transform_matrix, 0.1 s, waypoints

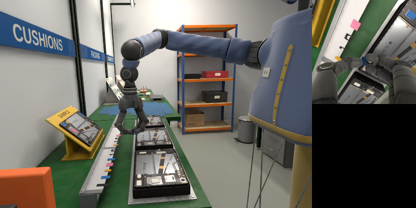R 743 -81 875, 0 1 -100, -88 -48 -1, 7, tips 0 -15 158, 15 14 160, -15 14 160. Base. Camera 692 769 1163, -7 -98 -18, -100 7 -3
matrix: 0.482 -0.876 0.001 0.743 -0.876 -0.482 0.011 -0.081 -0.009 -0.006 -1.000 0.875; gripper: 0.007; thumb: 0.000 -0.015 0.158; index: 0.015 0.014 0.160; middle: -0.015 0.014 0.160
base: 0.000 0.000 0.000

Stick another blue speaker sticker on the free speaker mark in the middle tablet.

matrix: 0.179 -0.984 0.002 0.723 -0.984 -0.179 0.006 -0.050 -0.005 -0.003 -1.000 0.876; gripper: 0.005; thumb: 0.000 -0.014 0.157; middle: -0.015 0.012 0.160
